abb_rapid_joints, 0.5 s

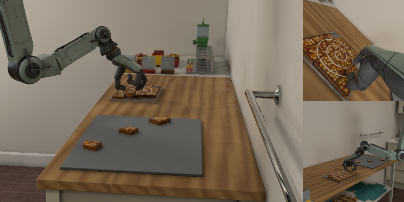R joints -35 5 106 -22 -81 35, 536 244 36, 0 0 -100, 100 -6 0, 22, tips 23 28 129, 22 84 131, 8 53 78, -13 51 70. Torso joints 685. Base. Camera 331 -1644 513, 15 95 -26, 99 -15 1
MoveAbsJ [-34.7,4.9,106.4,-21.8,-81.2,35.5], vmax, fine, tool0;
g_MoveTo 22.1;
Set_thumb [23.0,27.5,128.9];
Set_index [22.4,84.1,131.0];
Set_middle [8.3,53.3,78.1];
Set_ring [-13.4,50.8,69.5];
Set_torso [684.9];
Set_base [0.0,0.0,0.0];

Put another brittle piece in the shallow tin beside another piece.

MoveAbsJ [-35.4,5.4,105.1,-24.3,-82.4,40.0], vmax, fine, tool0;
g_MoveTo 7.4;
Set_thumb [23.3,30.5,127.9];
Set_index [22.5,81.1,130.0];
Set_middle [8.3,53.2,79.5];
Set_ring [-13.4,50.4,70.6];
